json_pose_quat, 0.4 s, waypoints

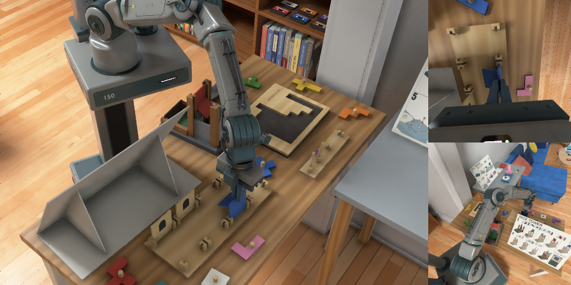R 696 107 90, 1 0 -100, 92 40 1, 4. Base. Camera 1383 -311 1079, -63 32 -71, 44 90 1
{"arm": {"position": [0.696, 0.107, 0.090], "rotation": [0.006, 0.547, 0.837, 0.001], "gripper": 0.004}, "base": [0.000, 0.000, 0.000]}

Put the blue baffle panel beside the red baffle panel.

{"arm": {"position": [0.692, 0.110, 0.150], "rotation": [0.005, 0.547, 0.837, 0.000], "gripper": 0.000}}
